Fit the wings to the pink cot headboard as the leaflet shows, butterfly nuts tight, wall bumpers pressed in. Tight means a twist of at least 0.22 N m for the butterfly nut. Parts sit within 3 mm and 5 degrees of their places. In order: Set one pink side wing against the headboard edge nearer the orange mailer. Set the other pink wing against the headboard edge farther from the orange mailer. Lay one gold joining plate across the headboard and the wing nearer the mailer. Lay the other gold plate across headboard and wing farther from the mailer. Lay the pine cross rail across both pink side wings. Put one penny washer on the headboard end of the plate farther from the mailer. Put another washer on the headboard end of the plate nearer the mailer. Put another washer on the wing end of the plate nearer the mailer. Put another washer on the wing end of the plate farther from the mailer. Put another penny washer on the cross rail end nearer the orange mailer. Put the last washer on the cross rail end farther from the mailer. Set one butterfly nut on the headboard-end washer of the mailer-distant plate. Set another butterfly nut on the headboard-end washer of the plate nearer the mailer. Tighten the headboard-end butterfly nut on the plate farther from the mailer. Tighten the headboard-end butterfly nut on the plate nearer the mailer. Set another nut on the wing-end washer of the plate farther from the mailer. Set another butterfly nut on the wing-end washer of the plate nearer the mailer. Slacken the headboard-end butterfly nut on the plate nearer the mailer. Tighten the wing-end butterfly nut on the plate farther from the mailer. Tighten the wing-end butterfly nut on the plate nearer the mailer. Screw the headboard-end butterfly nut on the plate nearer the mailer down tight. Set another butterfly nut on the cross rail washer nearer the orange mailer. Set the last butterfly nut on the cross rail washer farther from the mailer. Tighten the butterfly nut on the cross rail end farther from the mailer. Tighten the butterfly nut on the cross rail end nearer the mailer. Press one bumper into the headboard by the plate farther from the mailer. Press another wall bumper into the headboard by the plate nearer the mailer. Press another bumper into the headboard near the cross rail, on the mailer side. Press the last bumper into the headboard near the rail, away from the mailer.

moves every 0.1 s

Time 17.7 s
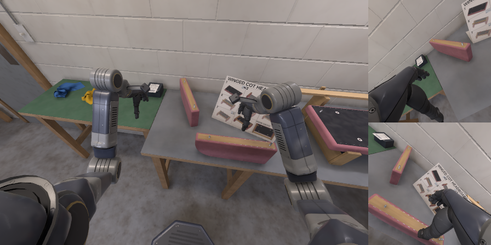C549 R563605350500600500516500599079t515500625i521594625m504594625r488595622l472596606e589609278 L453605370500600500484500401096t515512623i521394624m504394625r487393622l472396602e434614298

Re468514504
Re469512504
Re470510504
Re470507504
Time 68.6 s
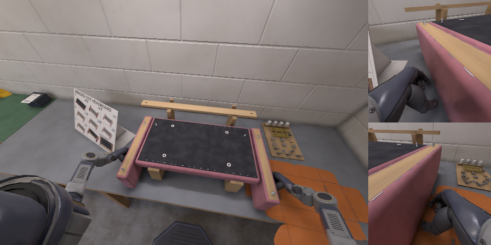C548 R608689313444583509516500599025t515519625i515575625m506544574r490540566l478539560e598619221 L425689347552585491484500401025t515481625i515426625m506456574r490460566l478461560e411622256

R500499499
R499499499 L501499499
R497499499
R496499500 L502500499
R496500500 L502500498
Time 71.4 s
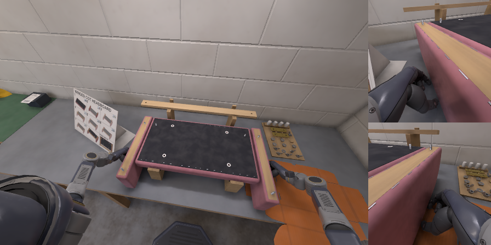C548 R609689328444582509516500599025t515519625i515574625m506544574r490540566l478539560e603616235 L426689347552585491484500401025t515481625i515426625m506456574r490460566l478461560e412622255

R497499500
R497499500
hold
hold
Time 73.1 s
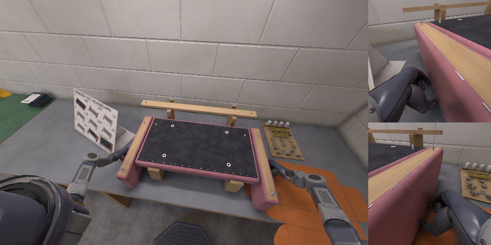C548 R609689329444582506511500599025t515519624i515575625m506544574r490540566l478539560e604615238 L427689347552585491484500401025t514481625i515426625m506456574r490460566l478461560e412623255

R501500499 L501500499
R502500498
R502499498
hold
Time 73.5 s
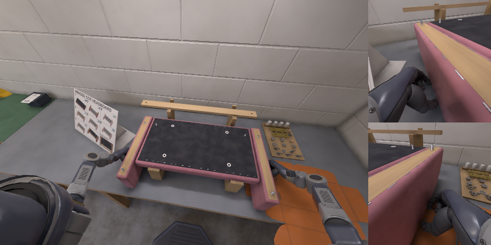C548 R610689328444582506511500599025t515519624i516575625m506544574r490540566l478539560e604615239 L427689347552585491484500401025t514481625i515426625m506456574r490460566l478461560e413623255

L501499499t501499500
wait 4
R501500499 Lt502499500i500500501
hold
hold
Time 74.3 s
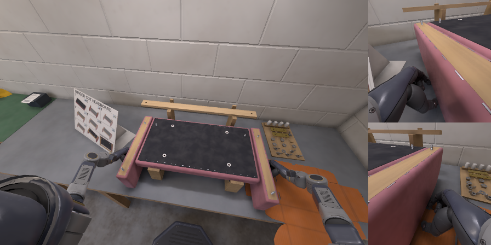C548 R610689328444582506511500599025t515519624i516575625m506544574r490540566l478539560e604615239 L427689347552585491484500401025t515481625i515426626m506456574r490460566l478461560e413623255

hold
Li500499500
hold
L502500499t502499499
hold
Li500499499
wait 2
L502499499
R501498499 L501499499t502495500i501506500m500500499
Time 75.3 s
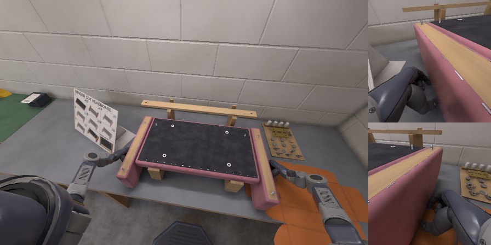C548 R610689328444582506511500599025t515519624i516575625m506544574r490540566l478539560e604615239 L427689347552585491484500401025t514481624i515425625m506456574r490460566l478461560e413623255

R504492499500501500500 L496496500t502486498i502514498m500500497r500500497l501500498e494496501
R507485498500502499500 L492490501500500501500t502477495i503523494
R507479498500503499500 L493476504500499503500t501485497i502515496m500500497r500500497l501500497
R507475498500503500500e508493487 L497462508501499505500t499512502i499487502m500500502r500500502l500500502
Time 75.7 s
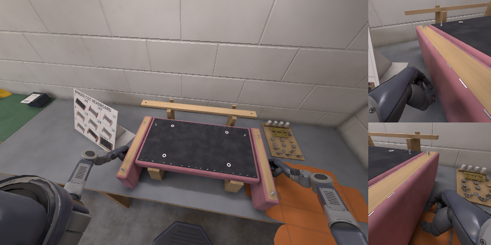C548 R612683328445583508514500599025t515519624i516575625m506544574r490540566l478539560e605614235 L425684348550586491484499401000t516462620i517445621m506456571r490460563l479461557e410621254

R506471498e510490488 L500457509501500507500i498481505r500500502l500500502
R505467498e510489489 L501457509501500507500
R504465498e510489489 L502458508501500506500i499495501r500500501
R504464499e510488490 L503462507501500505500
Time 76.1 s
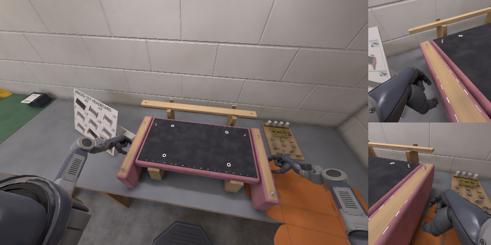C548 R615669328445583508515500599025t515519624i516575625m506544574r490540566l478539560e610609229 L425665352541591493484499401024t515480624i515426626m506456574r490460565l479461559e404617253

R503464499e510487492 L505477504501500503500
R503463498e510486493 L506492500
R504463498e510486493 L505498498
R504463499e510486495 L504499498
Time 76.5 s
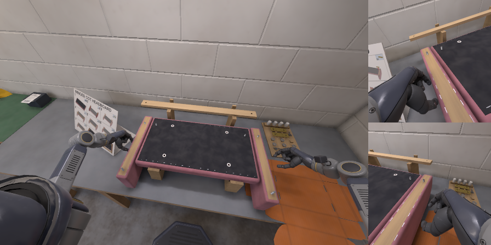C548 R617653327445583508515500599025t515519624i516575625m506544574r490540566l478539560e614603226 L427659353538592494485500401025t515481624i515426626m506456574r490460566l479461559e402615254

R503463499e510485496 L503499499
R503466498e509486497 L503499499
R502480499e505491498 Lt501500501
R501493499
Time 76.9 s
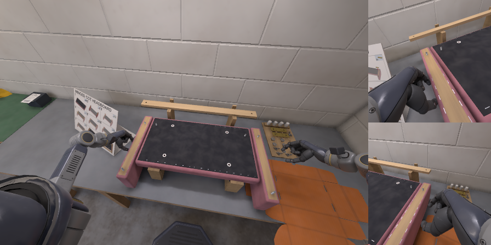C548 R618639327445583508515500599025t515519624i516575625m506544574r490540566l478539560e618598224 L428659353538592494485500401025t514481624i515426626m506456574r490460566l479461559e403615253

Lt502500501
hold
hold
L503500498t503500500
L504499498
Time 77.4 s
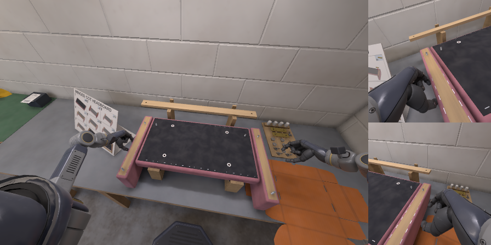C548 R618639327444583508515500599025t515519624i516575625m506544574r490540566l478539560e618598224 L428659353538592494485500401025t514480625i515426626m506456574r490460566l479461559e402615253

hold
L505499499t504501500
hold
hold
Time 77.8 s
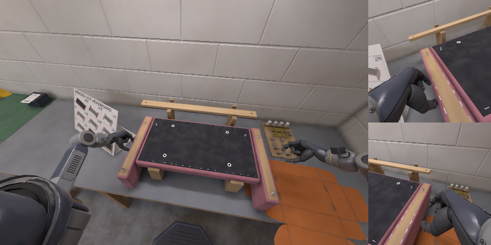C548 R618639327444583508515500599025t515519624i516575625m506544574r490540566l478539560e618598224 L429659353538592494485500401025t514481624i515426625m506456574r490460566l479461559e403615253

R500500499 Lt504500500i501499500
hold
R501498501500501499500 L502499498t505500500
R507487509499502494500t500507499i500493499m500500499r500500499l501500499 L499498499
R513475519497503488500t500501500i500498500m499500500r500500499l501500500 L496498500
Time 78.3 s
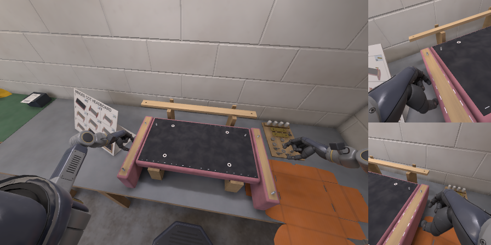C548 R620636331450586508517501599020t515522624i516572625m506544574r490540566l479539559e620596225 L428659353538592494484500401025t516481624i516425625m506456574r490460566l479461559e402615253

R515470524497504485500t500510499i500490499m500500499l500500499 L492497501
R515470525497504485500t499498501i499502501m500500501r500500501l500500501 L490493501
R514470524497504485500t500505499i500495499m500500499r500500499l500500499e514463524 L491475500t498500500i499500500
R514470524497504484500t500497501i500503501m500500501r500500501l500500501 L495456500500500501500t497500500
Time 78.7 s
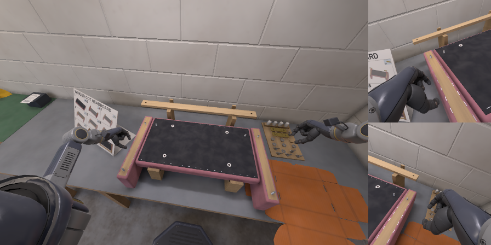C548 R628623342472596505523501597015t515525624i515568625m506544574r490540565l479539559e626581234 L424651354538592494484500401026t518481624i515425625m506456574r490460566l479461559e400613254

R515470523497504484500 L507450503501500505500e481480509
R515470524497505485500i500502501 L520452506501500509500e481479517
R515471525497505485500 L529455508501500511500e484478525
R513474523497504486500 L534457510502500512500e487475533
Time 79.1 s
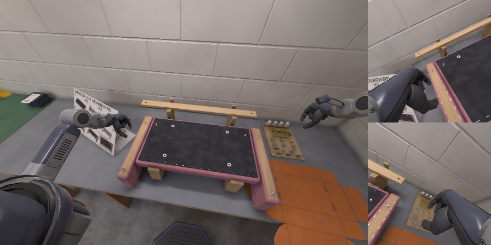C548 R636610353495600501530500595019t515523625i516571626m506543574r490540566l478539560e628566247 L433630357525597495485499401026t516481624i515425625m506456574r490460566l479461559e392604261

R508484513498502491500 L535458511502500513500i500501500
R502494503 L535458510502500513500
L535458509503500513500
R500499497 L532461508503500512500e506463549
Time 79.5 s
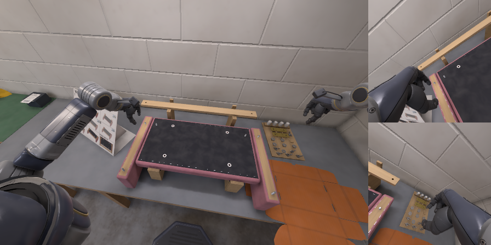C549 R637607355501600500531500595019t515523625i516570626m506543574r490540566l478539560e628561251 L448612362504600499484500401025t516481624i515426625m506456574r490460566l479461559e390590281

L520476504501500507500
L506492501500500502500
hold
hold
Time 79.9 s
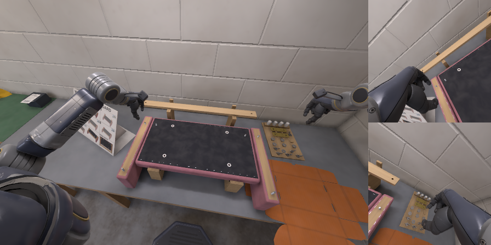C549 R637608355500600500531500595019t515523625i516570626m506543574r490540566l478539560e628562251 L451608363500600500485500401025t516481624i515426625m506456574r490460566l479461559e391584289

hold
hold
B501497501
B504489506
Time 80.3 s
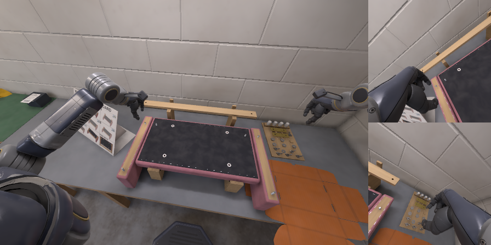C548 R637607355501600500531500595019t515523625i516570626m506543574r490540566l478539560e628562251 L451608363500600500485500401025t516481624i515426625m506456574r490460566l479461559e391584289

B509477512
B514465517
B517455521
B519449524
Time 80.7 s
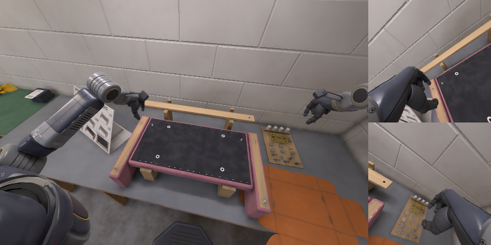C548 R638608355501600500531500595019t515523625i516570626m506543574r490540566l478539560e626562250 L452608364500600500484500401025t516481624i515426625m506456574r490460566l479461559e390584290

B521446526
B521446526
B520449525
B518454522
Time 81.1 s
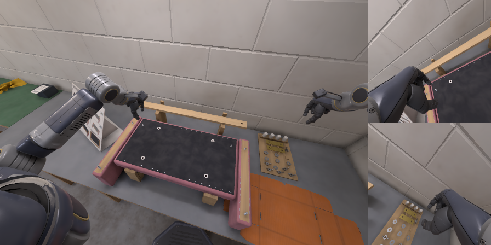C548 R637608355500600500531500595019t515523625i516570626m506543574r490540566l478539560e624562249 L451608363500600500485500401025t516481624i515426625m506456574r490460566l479461559e388584289

B515462519
B511472514
B507483508
hold
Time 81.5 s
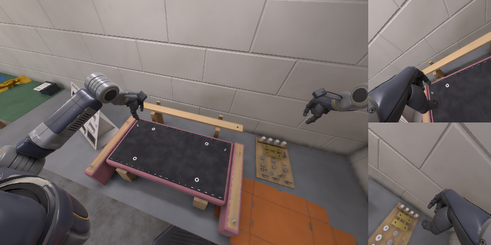C549 R636608355500600500531500595019t515523625i516570626m506543574r490540566l478539560e626561250 L450608363500600500485500401025t516481624i515426625m506456574r490460566l479461559e389584287

hold
hold
hold
hold
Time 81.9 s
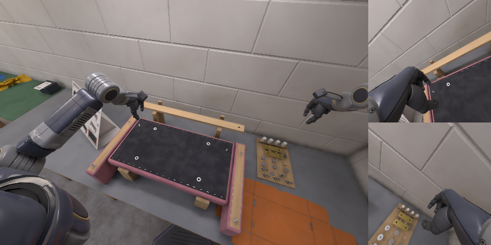C548 R638607355501600500531500595019t515523625i516570626m506543574r490540566l478539560e629561251 L452608363501600500485500401025t516481624i515426625m506456574r490460566l479461559e392584289

hold
hold
hold
hold
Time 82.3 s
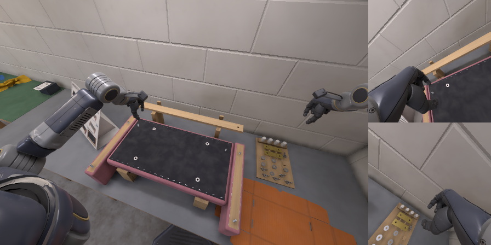C549 R637608355500600500531500595019t515523625i516570626m506543574r490540566l478539560e627562251 L451608363500600500485500401025t516481624i515426625m506456574r490460566l479461559e391584288

hold
R499500499 L499501499
R500507499e499507502 L500507499e501507502
R500515499e499516502 L501514499e501515502
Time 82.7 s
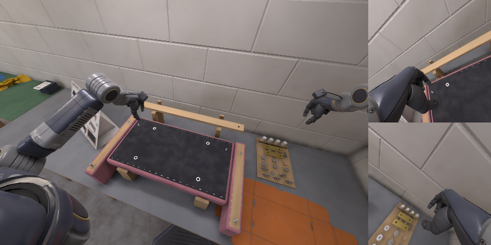C548 R637608355500600500531500595019t515523625i516570626m506543574r490540566l478539560e628561251 L451608363500600500485500401025t516481624i515426625m506456574r490460566l479461559e391583288

R500519499e499521502 L500519499e501520501
R499519499e499520502 L499520499e501520501
R499515499e500517502 L499516499e500516502
R499506499 L499507499e500508502
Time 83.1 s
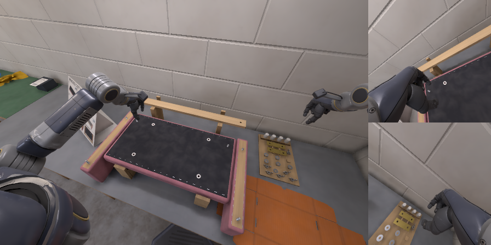C549 R637608355500600500531500595019t515523625i516570626m506543574r490540566l478539560e628561251 L451608363500600500485500401025t516481624i515426625m506456574r490460566l479461559e391583288

hold
hold
hold
hold
R500520499
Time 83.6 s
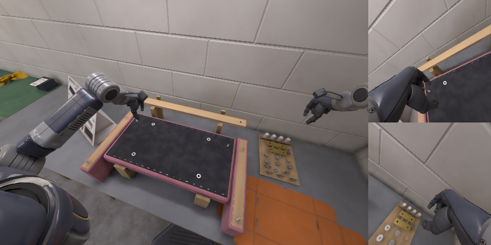C548 R637607355500600500531500595019t515523625i516570626m506543574r490540566l478539560e628561251 L451608363500600500485500401025t516481624i515426625m506456574r490460566l479461559e391584289

R501540498
R501546498e497524500
R501545498e497519501
R501545498
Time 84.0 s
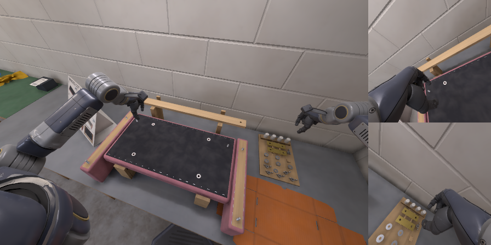C548 R638627355500600500531500595019t515523625i516570626m506543574r490540566l478539560e627571251 L451608363500600500485500401025t516481624i515426625m506456574r490460566l479461559e391584288

R501545498
R500544498
R500544498e492521506
R501544499e491520507
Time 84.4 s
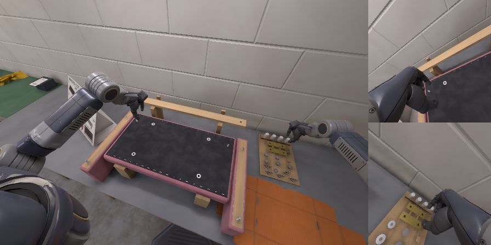C549 R638647354500600500531500595019t515523625i516570626m506543574r490540566l478539560e624581252 L451608363500600500485500401025t516481624i515426625m506456574r490460566l479461559e391584289

R501545498e489522508
R500545498e488522509
R501541498e488520510
R500525498
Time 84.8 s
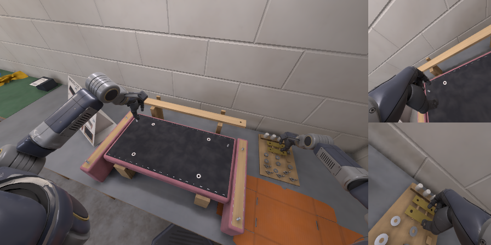C548 R639667354500600500531500595019t515523625i516570626m506543574r490540566l478539560e619591255 L451608363500600500485500401025t516481624i515426625m506456574r490460566l479461559e391584288

hold
hold
hold
hold
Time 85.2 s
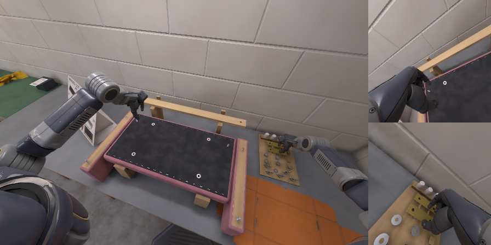C548 R639669354500600500531500595019t515523625i516570626m506543575r490540566l478539560e618592256 L451608363500600500485500401025t516481624i515426625m506456574r490460566l479461559e391584289

hold
R499508500
R499516500
R499515499
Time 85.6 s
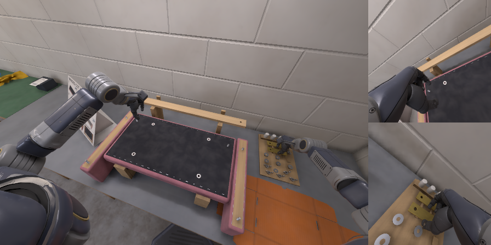C549 R639673354500600500531500595019t515523625i516570626m506543575r490540566l478539560e617594257 L451608363500600500485500401025t516481624i515426625m506456574r490460566l479461559e391584289

R500510499
R500507499
R500504499t500501500
R500503499
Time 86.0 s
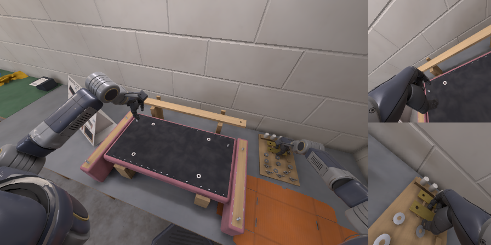C548 R639677354500600500531500595018t515523625i516570626m506543575r490540566l478539560e615596258 L451608363500600500485500401025t516481624i515426625m506456574r490460566l479461559e391584289

R499503499
R499503500i499499500
R500503500i499499499
hold
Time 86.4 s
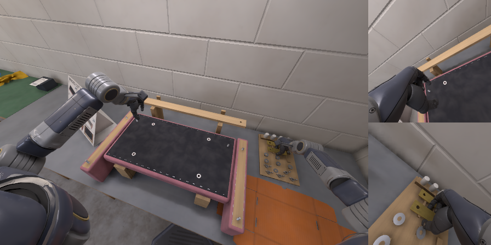C548 R639677355500600501531499595018t515523625i515569625m506543575r490540566l478539560e615596259 L451608363500600500485500401025t516481624i515426625m506456574r490460566l479461559e391584289

hold
Rt500501500i500501500
Rt500505500i500497501
Rt500506500
Ri500495500
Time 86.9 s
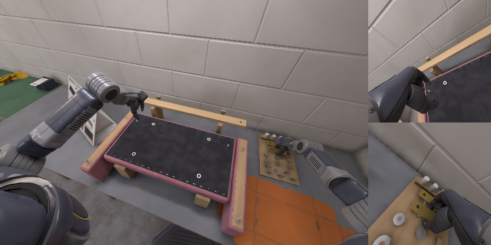C548 R639677355500600500531499595015t515525625i515568626m506543575r490540566l478539560e615596260 L451608363500600500485500401025t516481624i515426625m506456574r490460566l479461559e391584289

Rt500502499i500497499
Rt500506498i501493498m500500499r500500499l501500499
Rt501511497i502489497m500500497r500500497l501500497
R499502498t501514497i502487497
Rm500500497r500500497
Rm500500497r500500497l501500497
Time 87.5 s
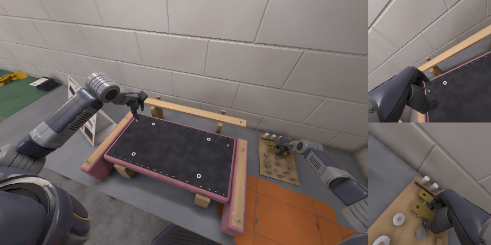C548 R639677355500600501531499595014t515526624i515566625m506544572r490540563l479539557e615596259 L451608363500600500485500401025t516481624i515426625m506456574r490460566l479461559e391584289

Rt501512497m500500497r500500497
hold
R499501498m500500497r500500497l500500498 L498500499500499500500t499501500i500499500
R499498498 L489500500500492500500
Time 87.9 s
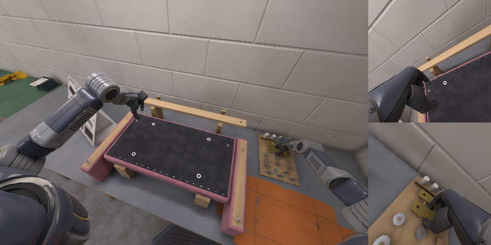C548 R639677355500600501531499595013t515526624i515566626m506544568r490540560l479539554e615596259 L451608363500600500485500401026t516481624i515426625m506456574r490460566l479461559e391584289

R499494498 L479499501500485500500t499502500i500497500
R497487498500499500500m500500497r500501498l500501498 L474499502500483500500t500502500i500498500
R493480497e509489493 L473499502500483500500t500503500i500497500
R483470493500498500500e514483487 L473499501500482500500
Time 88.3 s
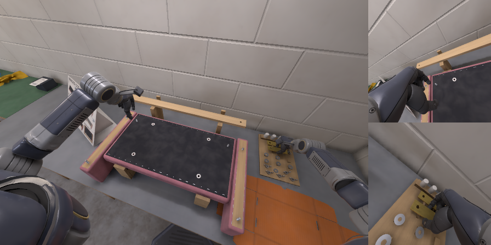C549 R638673354500600500530499595013t515526624i515566626m507544565r491540558l479540552e617594256 L441608364500600499510499400029t515483624i515423625m506456574r490460566l479461559e390584286

R473461491500498500500m500501498r499501499l500501499 L474499501500482500500t500503500i500497500
R470458490500498500500 L474500502500483501500
R469458490500497500500 L474500502500482501500t500503500i500497500e499496501
R469458490500497500500r500501499l500501499 L474500503500482500500e498495501
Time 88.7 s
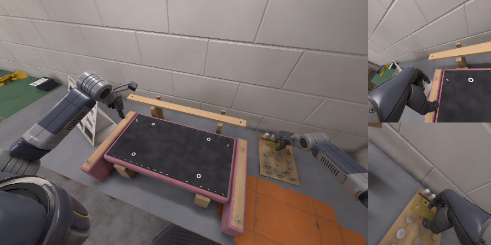C548 R625656350501600501526499596014t515526624i515566626m507545563r490541557l478541551e623587248 L429608366500600499537499407033t515486624i515420625m506456574r490460566l479461559e389583286

R469458490499497501500 L474500502500483500500t500503500i500497500
R469457490499497501500 L474500502500483501500
R468457490500497500500e506481498 L474499502500482501500t500503500i500497500
R469458490500497500500e506479500 L474499502500482500500
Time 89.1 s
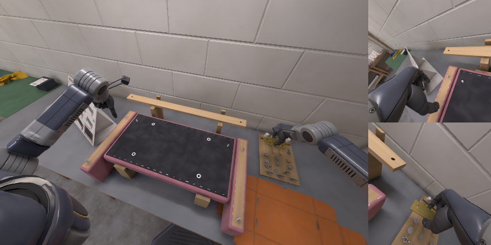C548 R613639347501600500523500597014t515526624i515566626m507545563r490542556l478542551e626579244 L419608367500600499558499418037t515489624i515417625m506456574r490460566l479461559e389582286

R469458491500497501500e505479502 L474499502501483500500t500503500i500497500
R469458490500497501500e503481505 L475499502501483500500
R469458490500497500500e503479506 L475500502500482500500t500503500i500497500
R469458490499497500500e502478510 L475500502500482501500
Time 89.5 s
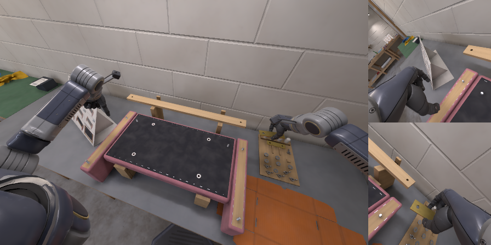C548 R598619342501600501518499598014t515526624i515566626m507545563r490542556l478542551e628570245 L406608369501600500580499440042t515492625i515414626m506456574r490460566l479461559e390581287

R472461491499497500500e501479511 L476499502500484501500
R483476494e500488507 L485499500500490500500
R494492498e500497503
R499499499500500501500e500498502
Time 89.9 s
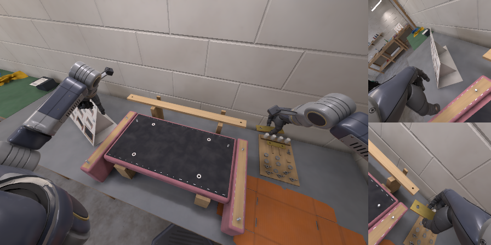C549 R590608340501600500515500599014t515526624i515566626m507545563r490542556l478542551e629565247 L399608369501600500589499453044t515493625i515413625m506456574r490460566l479461559e390580289

Re500500501
L501499499
hold
R500500499
